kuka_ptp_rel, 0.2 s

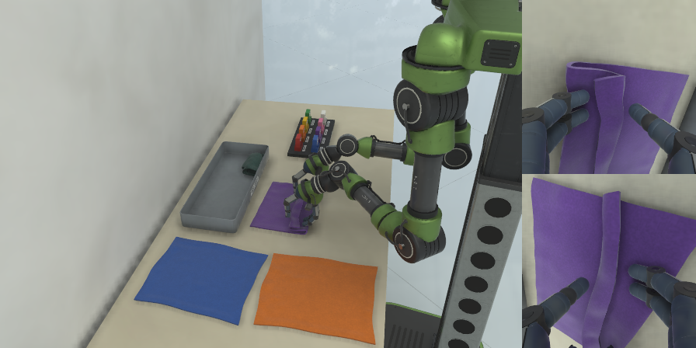R joints -12 -16 111 24 -37 153, 480 -97 36, 32 17 -93, -82 -44 -36, 44, tips 0 -31 146, 12 30 146, -12 30 147. L joints -41 -12 107 -52 -61 -116, 454 51 37, 35 7 -94, 92 19 35, 44, tips 0 31 145, 12 -30 147, -12 -30 146. Torso joints 658. Base. Camera 5 1274 1080, 36 -75 -55, -91 -40 -4

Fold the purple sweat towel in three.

R: PTP_REL {A1 -0.10, A2 0.06, A3 -0.33, A4 0.01, A5 0.28, A6 -0.02}
R: GRIP(43.8)
L: PTP_REL {A1 0.10, A2 0.12, A3 -0.36, A4 -0.06, A5 0.22, A6 0.15}
L: GRIP(43.9)
